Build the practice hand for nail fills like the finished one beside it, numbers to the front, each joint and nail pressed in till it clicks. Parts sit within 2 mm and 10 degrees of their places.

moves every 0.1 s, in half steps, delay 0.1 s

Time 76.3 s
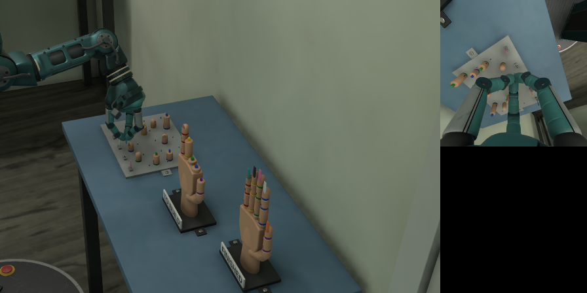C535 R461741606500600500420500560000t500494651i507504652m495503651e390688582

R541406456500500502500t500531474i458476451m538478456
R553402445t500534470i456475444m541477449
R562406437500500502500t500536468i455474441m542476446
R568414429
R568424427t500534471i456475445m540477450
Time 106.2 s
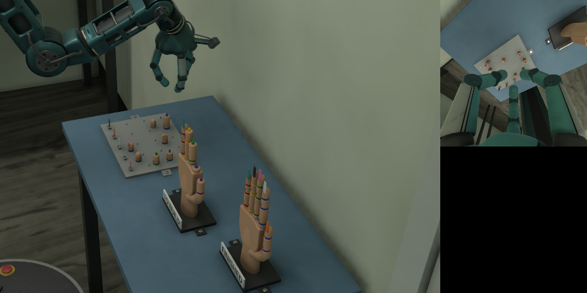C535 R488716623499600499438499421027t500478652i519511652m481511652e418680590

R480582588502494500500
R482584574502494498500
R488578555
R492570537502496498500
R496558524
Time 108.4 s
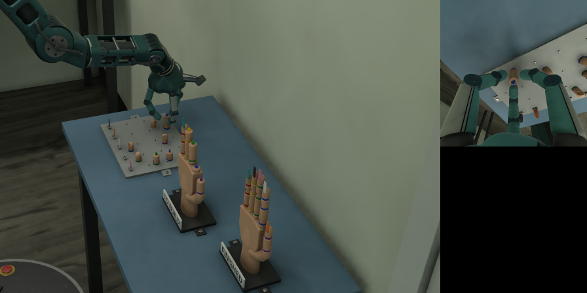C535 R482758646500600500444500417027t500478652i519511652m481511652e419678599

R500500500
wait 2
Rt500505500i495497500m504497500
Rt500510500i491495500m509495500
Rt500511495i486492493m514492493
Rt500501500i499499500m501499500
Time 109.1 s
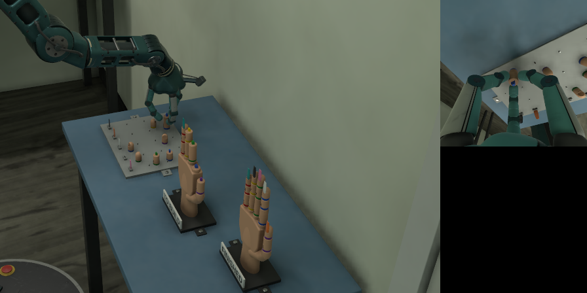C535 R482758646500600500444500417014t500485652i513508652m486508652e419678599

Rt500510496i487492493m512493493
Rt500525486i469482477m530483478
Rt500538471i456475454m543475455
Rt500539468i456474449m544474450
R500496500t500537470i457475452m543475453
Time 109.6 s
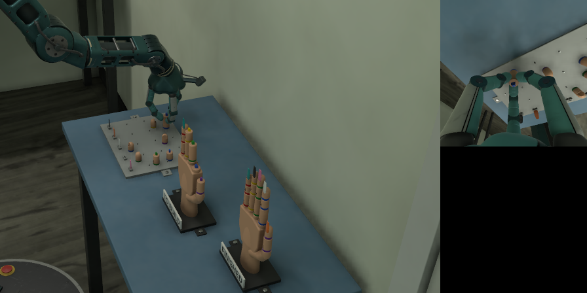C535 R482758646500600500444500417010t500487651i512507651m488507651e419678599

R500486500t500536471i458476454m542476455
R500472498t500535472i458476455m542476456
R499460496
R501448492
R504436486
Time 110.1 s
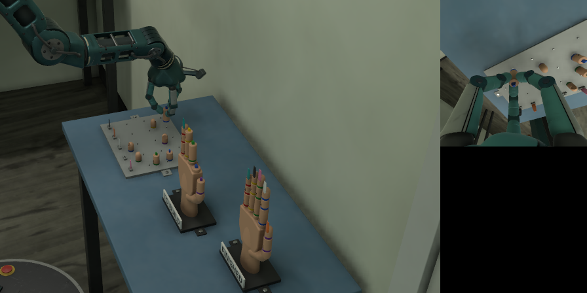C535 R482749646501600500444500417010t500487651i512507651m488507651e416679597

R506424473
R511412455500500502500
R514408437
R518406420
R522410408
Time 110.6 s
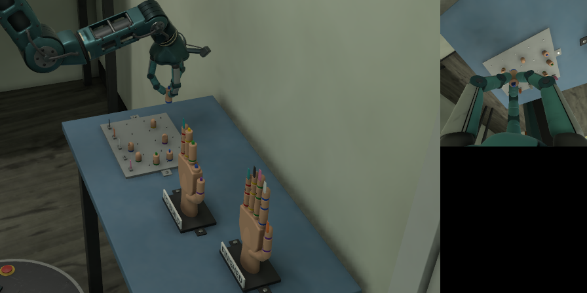C535 R486723629500600500444500417010t500487651i512507651m488507651e416681591

R525416401
R526424395
R527432389
R528440385
R528446383
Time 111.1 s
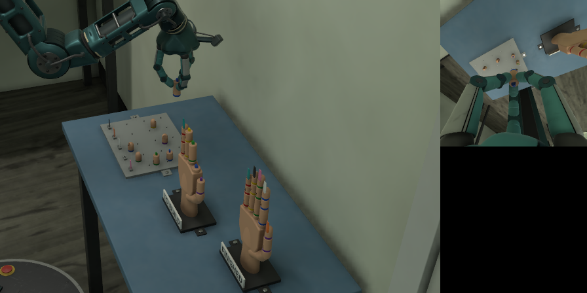C535 R492705602500600500444500417010t500487651i512507651m488507651e424678581

R529452379
R529460377
R529470377
R529482377
R528498387
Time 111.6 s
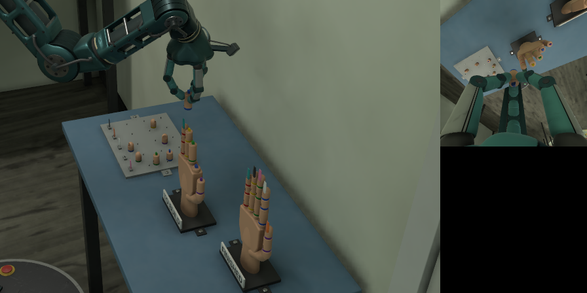C535 R501695565500600500444500417010t500487651i512507651m488507651e434670566

R523516404
R517536430
R508552461
R502560484
R501558496
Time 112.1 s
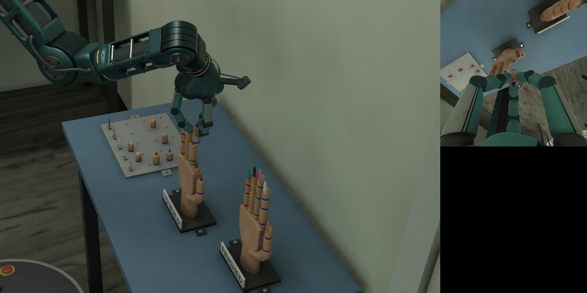C535 R504708552499600500444500417010t500487651i512507651m488507651e435668558

R500548500
R500540500
R500530500
R500516500
R500506500
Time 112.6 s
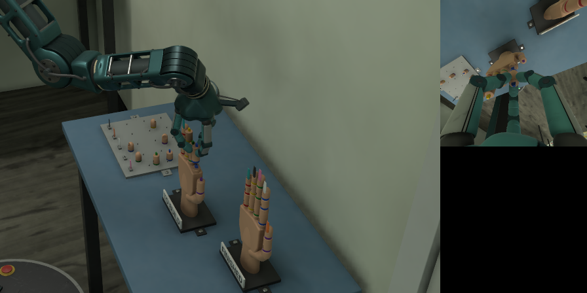C535 R504716552500600500444500417010t500487651i512507651m488507651e433670559

R500502502
hold
R500500500
hold
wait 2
R500502502498490498500
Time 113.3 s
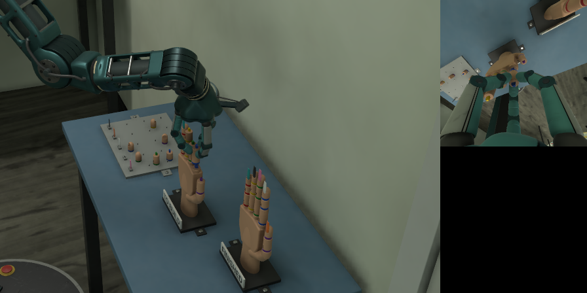C535 R504716552500600500444500417010t500487651i512507651m488507651e433670559

R502504502499482496500
R502506502501484496500
R500504500500490498500
R500504500500494500500
R500506500
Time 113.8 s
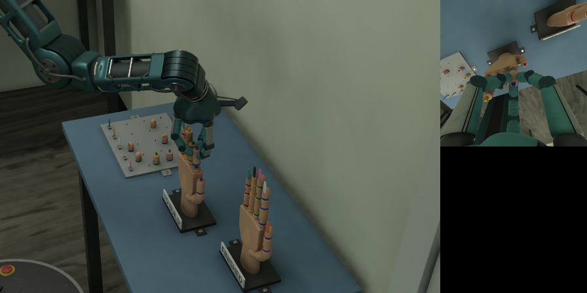C535 R504718552502600500455501411010t500487651i512507651m488507651e434669559

R500508500
R500508500
R500512500
R500518500i458476453
R500524500
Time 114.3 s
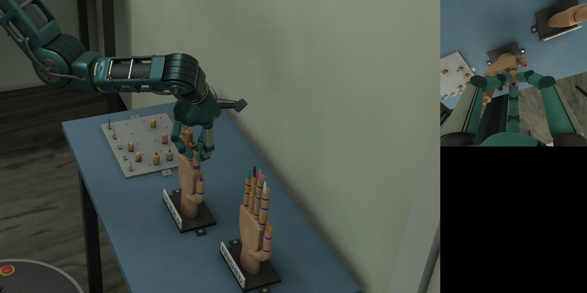C535 R504719552503600500455501411010t500487651i511507651m488507651e434669559

R500530500
R500528500t500537471i457475452m543475454
R500524500t500537470i456475451m544475452
R500514500
R500506500t500538469i456475450m544475451
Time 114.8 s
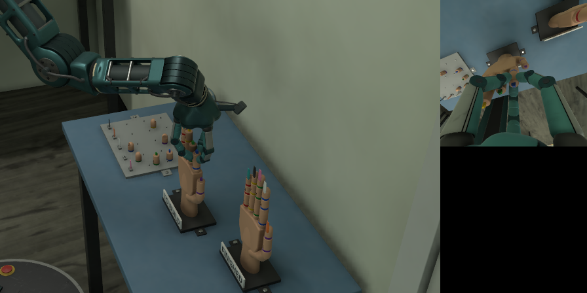C535 R504720552503600499455501411010t500487650i511507651m488507650e434669559

R500504500
hold
hold
R500502500t500521487i473484479m527484480
R500500500t500501500i499500500m501500500
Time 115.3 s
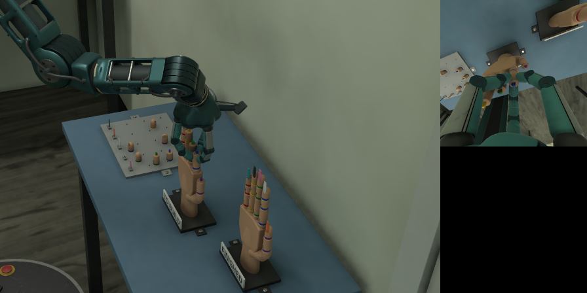C535 R504720552502600500455501411010t500487650i512507651m488507651e433670559

Rt500499500i501500500m499500500
R500498500t500499500
R500490500t500499499i501500499m499500499
R500480500t500498499i501501499m499501499
R500466500t500497499i502501499m498501499
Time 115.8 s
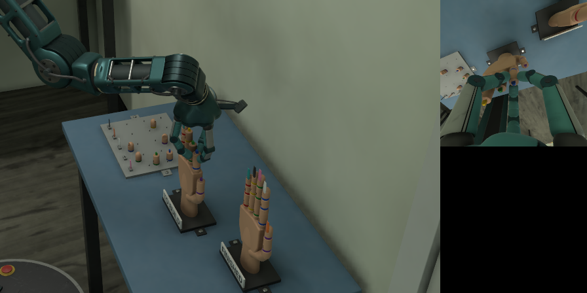C535 R504718552502600500455501411017t500484651i514508651m485509651e434670559

R500456502m498501500
R497448508500498500500t500498501i503502501m498501501
R493446517500496500500t500497501i503502501m497501501
R487454543500494500500t500497501m498501501
R479464570500492502500t500498501i502501501m498501501
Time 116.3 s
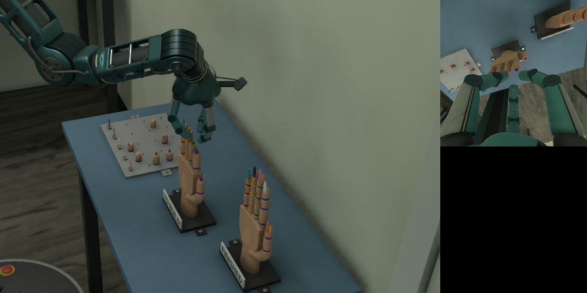C535 R503704557503600500457501410024t500479651i518510652m482510651e435669561

R470482592500488502500t500499501
R465496608500486502500t500499501
R462512616500484502500
R462522616502484500500
R462530614502484500500
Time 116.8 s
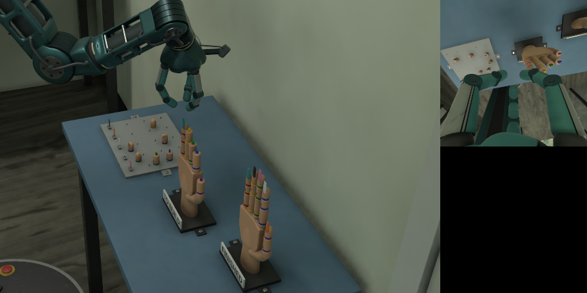C535 R493704586502600499470500405027t500478652i519511652m481511652e428676574

R463536612502482502500
R463544612502482502500
R465550610502482500500
R465556606500482500500
R466560602500482500500
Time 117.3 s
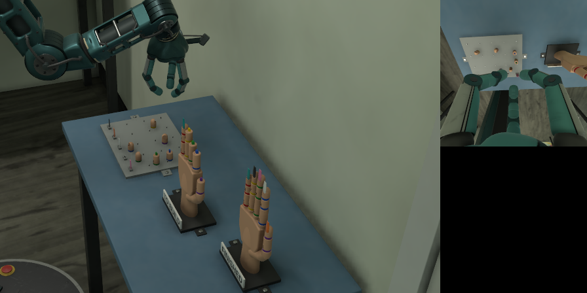C535 R483717617501600499486499401027t500478652i519511652m481511652e419680586

R467568598502482500500
R470576592502482500500
R473580581502484500500
R479578568502486500500
R486572550502490500500
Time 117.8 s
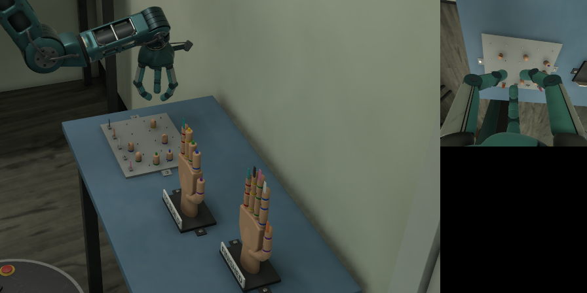C535 R475738640500600499502499400027t500478652i519511652m481511652e416680594

R491564535502492500500
R492556523502494498500
R496548514502496498500
R497540506502496500500
R499532504
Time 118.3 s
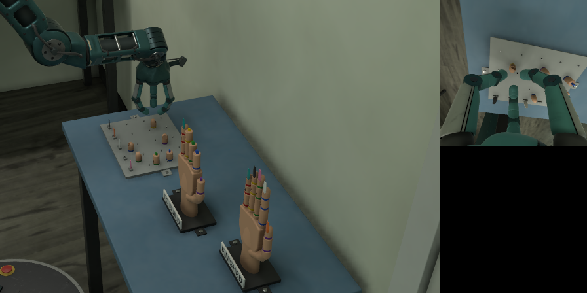C535 R473753646500600500508500400027t500478652i519511652m481511652e419678597

R500520502500498500500
R500510502
R500504500
hold
hold
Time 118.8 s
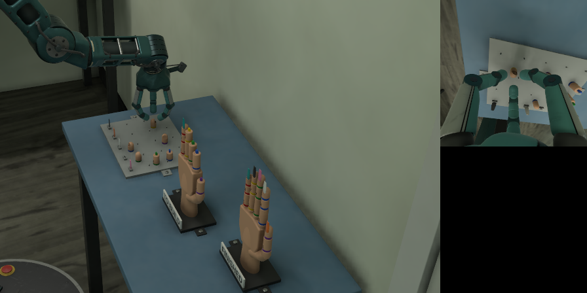C535 R473756647500600500509500400027t500478652i519511652m481511652e420677598

R500500500
hold
hold
R500510500
R500520500500500498500
R500524500
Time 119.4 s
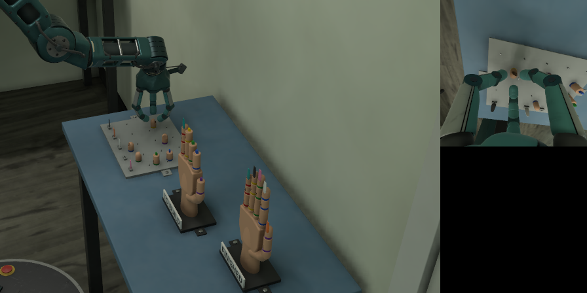C535 R473758647500600500509500400027t500478652i519511652m481511652e420677599

R500524500
R500518500
R500510500
R500504500
hold
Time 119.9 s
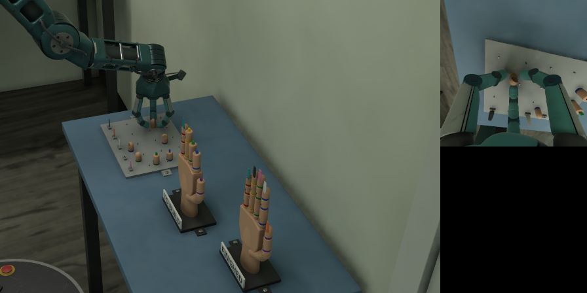C535 R473762647500600500509500400027t500478652i519511652m481511652e422676600

hold
Rt500503500i498499500m502499500
Rt500508500i493496500m506496500
Rt500505500i497498500m503498500
Rt500512494i485491492m515492492
Rt500502500i498499500m501499500
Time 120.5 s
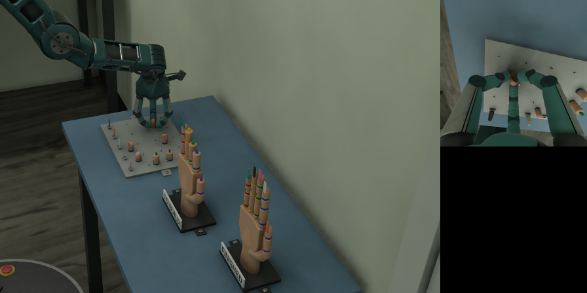C535 R473762647501600500509500400013t500485652i513508651m487508651e422676600

Rt500501500i499500500
Rt500516492i480488487m520489488
Rt500532477i462478464m538478465
R500498500t500538467i457475449m543475449
R500490500t500537469i458476451m542476451
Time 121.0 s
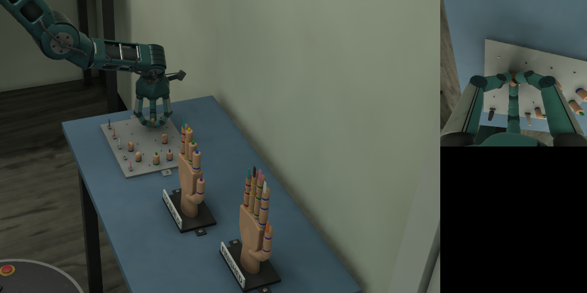C535 R473762647501600500509500400008t500488650i511506650m489506650e422676600

R500480500500496500500i458476452
R500466498503488496500m542476452
R499456494505478493500
R500444488509464483500
R503434478512452476500
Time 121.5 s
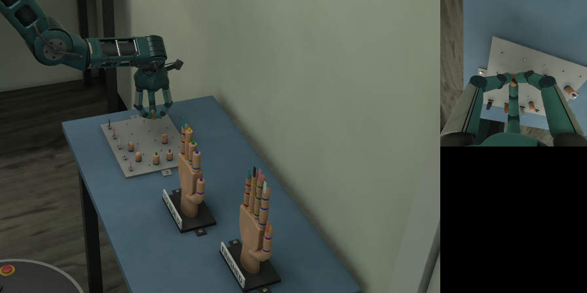C535 R473750645510599506530503405008t500488650i511506650m489506650e417680595

R507426465509438465500
R511420453507428455500
R512422445500422445500
R515430440489422440500
R516438436477424438500
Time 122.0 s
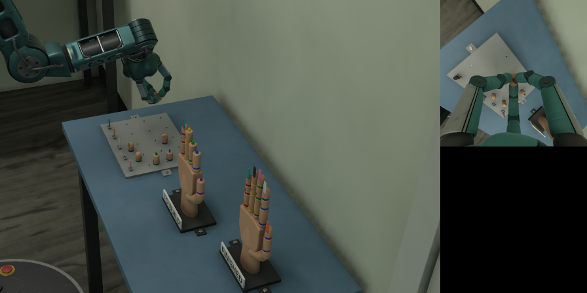C535 R477731633541588524578480440008t500488650i511506650m489506650e406685586

R518442434467428438500
R521448432455432440500
R521452430446436443500
R521454428437440450500
R523456427428444456500
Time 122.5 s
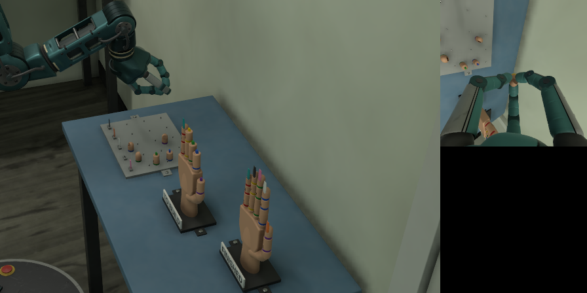C535 R483716614568569526568428513008t500488650i511506650m489506650e397687582

R526458425422444466500
R526460423417446477500
R528462423416446491500
R528466423418446504500
R530470424425448517500
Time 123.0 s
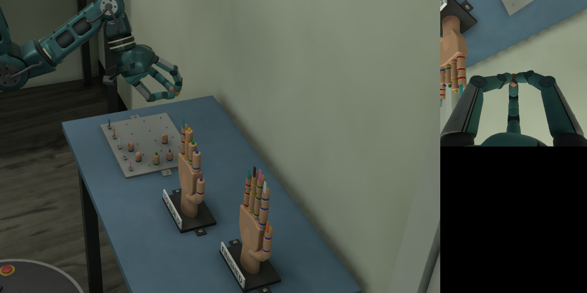C535 R490705593569572513529457586008t500488650i511506650m489506650e400687583

R530474426433448528500
R529478428444448538500
R529480428455448546500
R527486431466450547500
R524494439479456547500
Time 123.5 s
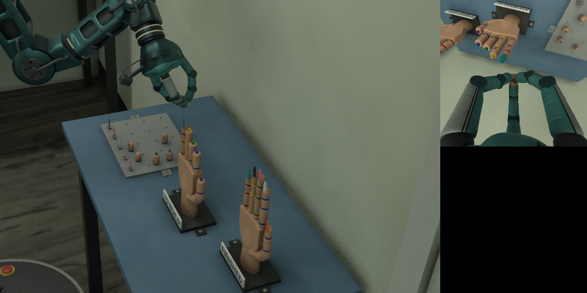C535 R496700573535594500485506599008t500488650i511506650m489506650e418681582

R518502448487464543500
R515508458494470538500
R511514471499476530500
R507516483501482522500
R503512494500490514500
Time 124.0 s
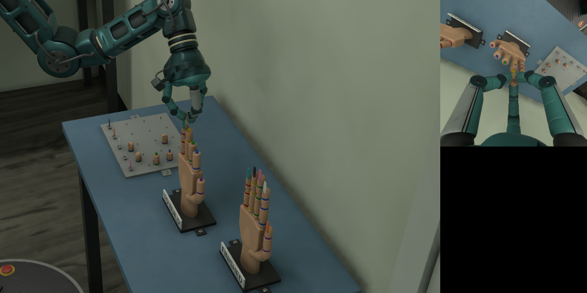C535 R499703563501600500457500590008t500488650i511506650m489506650e431674578

R502506498
hold
R498500502500500500500
R498500502
hold
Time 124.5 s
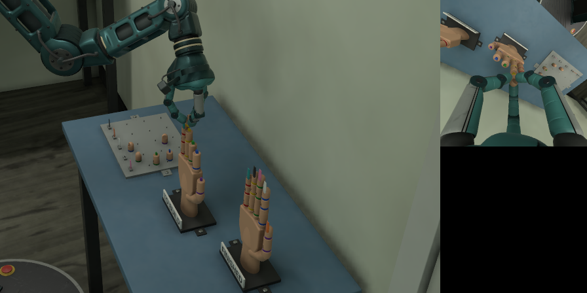C535 R499704563500600500456500590008t500488650i511506650m489506650e432673578

hold
R500502500501490496500i458476453m542476451
R500506500501482492500
R498506500501484492500
R498504502501490494500
R500506500
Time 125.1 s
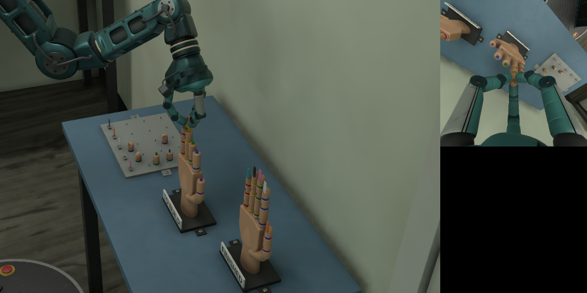C535 R499705563505600501447502585008t500488650i511506650m489506650e428676577

R502506500
R502508500
R500508500
R498512500
R500518500
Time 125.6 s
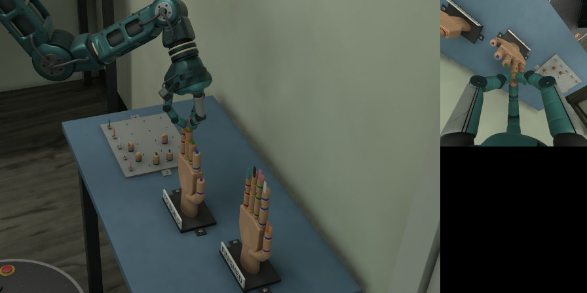C535 R500706563505600501447502584008t500488650i511506650m489506650e427676577

R500526500
R500530500
R500526500
Rm541476453
R500516500
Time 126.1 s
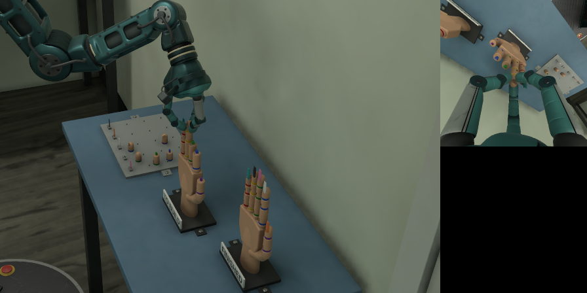C535 R499708563506600501447503585008t500488650i511506650m489506650e426677577

R500506500
R500504500
hold
hold
R500504500t500520487i474485480m526485480
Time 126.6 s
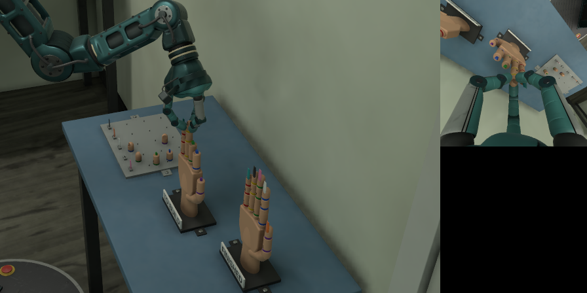C535 R499708563505600501447502585008t500488650i511506650m489506650e426677577

R500502500t500501500i499500500m501500500
R500500500t500499500i501500500m499500500
R500498500t500499500
R500492500t500499499i501500499m499500499
R500482502t500498499i501501499m499501499
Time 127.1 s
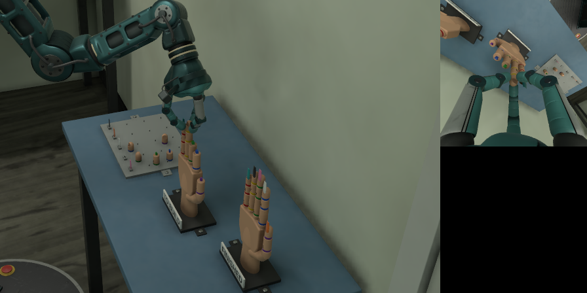C535 R499708563505600501447502585013t500485651i513508651m487508651e427677577

R497468504
R494462511
R488462524t500497501i503502501m497502501
R480468539500500502500t500496502i504502502m496502502
R473488555t500496502i504502502
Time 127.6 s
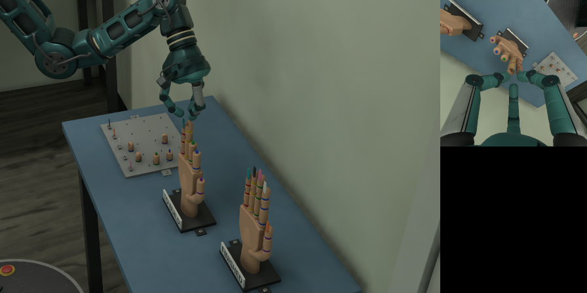C535 R497698568505600501447502585020t500481651i516509650m484509651e428675580

R468510566500502502500m497502502
R462534573t500498501i502501501
R460552577500502502500
R460570575499502504500
R463586571
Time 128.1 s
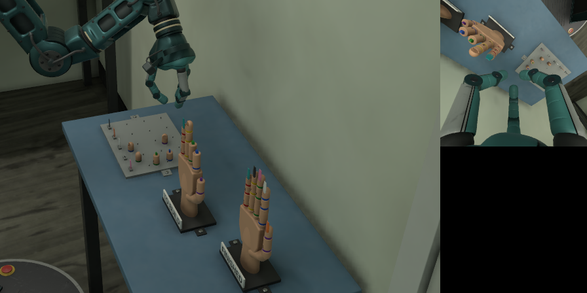C535 R488706586504600500448502585026t500479652i518511652m481511652e419680587

R468596566502502502500
R473602557502502502500
R479600543502502502500
R483596532
R488582522500502500500
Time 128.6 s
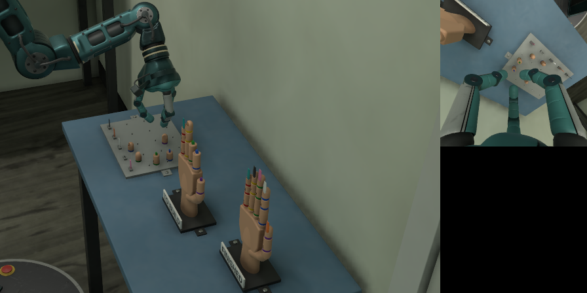C535 R480733602501600500449500586026t500478652i519511652m481511652e410683590

R492570515
R495558509
R497548506502500502500
R500538502
R500530500
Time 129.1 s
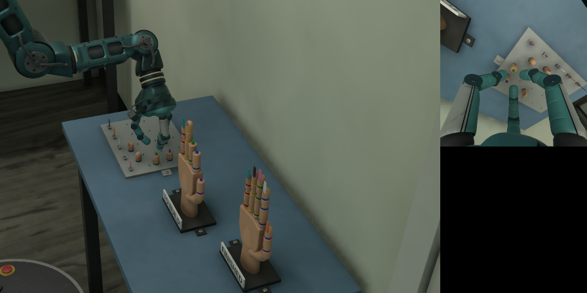C535 R478750605500600500450500587026t500478652i519511652m481511652e411683591

R500520500
R500510500
hold
hold
R500500500
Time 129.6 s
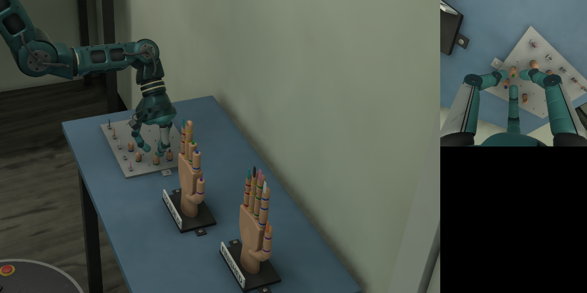C535 R478754605500600500450500587026t500478652i519511652m481511652e411683591

hold
hold
R500510500
R498522500498500500500
R500526500
R500524500
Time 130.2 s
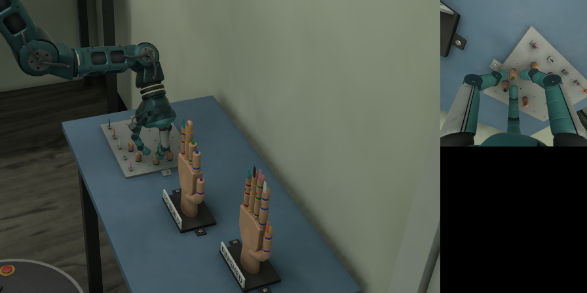C535 R478759605500600499450500587026t500478652i519511652m481511652e412682592

R500516500
R502508500
R502504500
hold
hold
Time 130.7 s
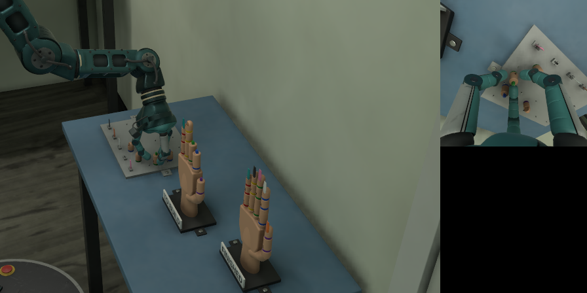C535 R478761605500600499450500587026t500478652i519511652m481511652e413682593

Rt500503500i498499500m502499500
Rt500508500i493496500m507496500
Rt500504498i495497498m506497498
Rt500518491i477487487m523487486
Rt500503500i498499500m502499500
Rt500505498i492496496m508495496
Rt500521487i473485479m527484479
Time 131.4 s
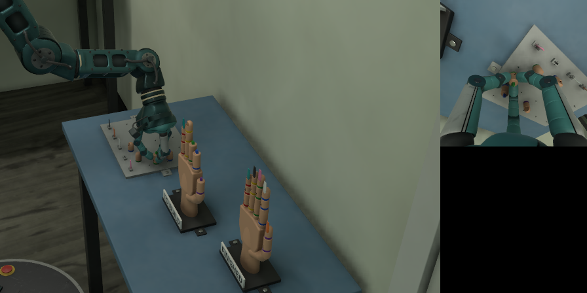C535 R478761605500600500450500587013t500485652i513507651m487507652e413682593

Rt500535472i459476456m542476455
R498498500t500537469i457475451m543475450
R498490500t500536470i458476453m542476452
R500478500
R500466498500502500500t500535471
